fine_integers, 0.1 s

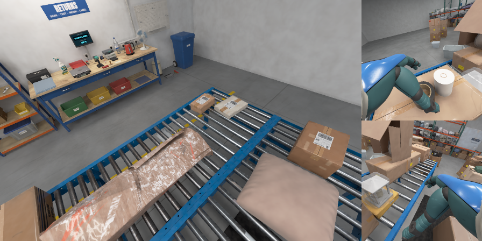R 556 -282 1298, 34 33 -88, 71 -71 0, 96, tips 15 -26 115, 21 119 116, 4 120 117. L 636 173 1353, 39 -36 -85, -77 -63 -8, 96, tips 15 17 120, 21 -111 122, 4 -111 123. Base. Camera -1761 -580 2012, -72 -7 -69, 0 99 -10
55640,-28223,129831,-26599,-11020,-6694,9600,1549,-2584,11527,2092,11916,11597,440,12006,11729,63617,17287,135258,25809,-12611,7942,9600,1498,1697,11995,2146,-11108,12172,375,-11141,12276,0,0,0

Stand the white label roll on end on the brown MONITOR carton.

55657,-28269,129801,-26602,-11010,-6698,9600,1546,-2563,11538,2098,11912,11602,446,12001,11729,59085,19142,136375,26192,-12069,7872,9544,1489,1717,11985,2152,-11103,12176,379,-11204,12217,-9,2,3
